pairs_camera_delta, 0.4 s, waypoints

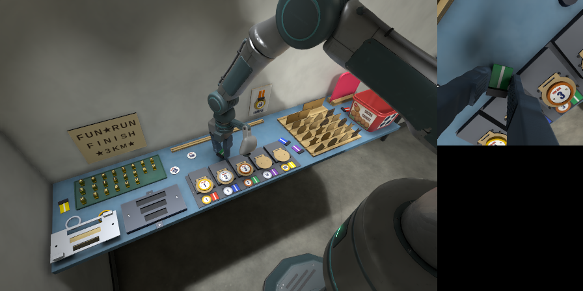R 28 30 914, 6 71 70, 79 40 -46, 29. Base. Camera 733, 0 -68 -73

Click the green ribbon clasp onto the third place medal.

position x=+42 y=+4 z=-5 rotation rx=+0.0 ry=-29.2 rz=-32.9 grip=-7
